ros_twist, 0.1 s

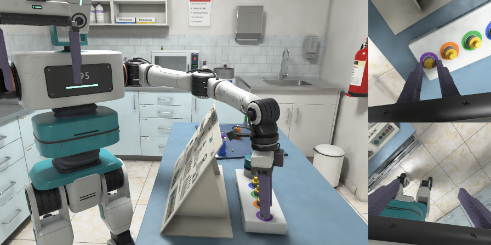R 345 -140 405, 0 0 -100, 0 -100 0, 128. L 662 288 73, 11 6 -99, -46 89 0, 30. Base. Camera 1002 -264 495, -75 59 -30, 62 79 1

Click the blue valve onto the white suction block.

right_twist: {linear: {x: 0.000, y: 0.000, z: 0.000}, angular: {x: 0.00, y: 0.00, z: 0.00}}
right_gripper: {position: 0.128}
left_twist: {linear: {x: -0.045, y: 0.034, z: 0.160}, angular: {x: 0.00, y: 0.00, z: -0.09}}
left_gripper: {position: 0.030}
cmd_vel: {linear: {x: 0.000, y: 0.000}, angular: {z: 0.00}}
